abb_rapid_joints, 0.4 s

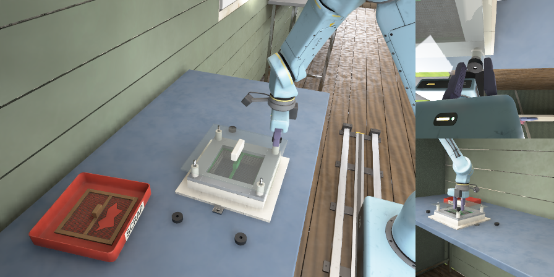R joints 0 29 -32 123 16 41 108, 430 -176 98, -1 1 -100, 18 -98 -1, 35. Torso joints 488. Base. Camera 337 546 585, 31 -75 -58, -92 -38 0
MoveAbsJ [0.4,29.1,-31.8,123.0,16.1,41.0,107.9], vmax, fine, tool0;
g_MoveTo 34.7;
Set_torso [487.5];
Set_base [0.0,0.0,0.0];

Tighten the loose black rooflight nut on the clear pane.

MoveAbsJ [9.8,27.4,-17.4,121.8,4.8,38.4,70.4], vmax, fine, tool0;
Set_base [0.0,-0.1,0.0];
